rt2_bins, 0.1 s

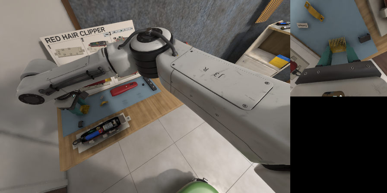R 863 333 869, 0 0 -100, -90 44 0, 45. Base. Head -28 54. Camera 507 161 1302, 51 -27 -81, -47 -88 0

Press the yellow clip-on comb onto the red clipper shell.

0 125 125 139 128 128 131 154 128 128 128 128 128
